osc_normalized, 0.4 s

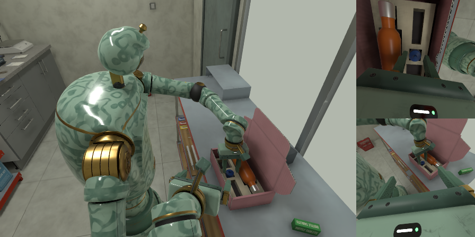R 324 -268 280, 40 76 -52, 90 -42 8, 110. L 478 -70 62, 0 -15 -99, -100 5 -1, 42. Base. Camera 248 -584 722, 3 81 -59, 100 -6 -4

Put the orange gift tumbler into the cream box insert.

[0.000, 0.000, 0.000, 0.000, 0.000, 0.000, -1.00, 0.008, 0.304, 0.250, -0.085, 0.016, 0.001, -0.46, 0.000, 0.000, 0.000]
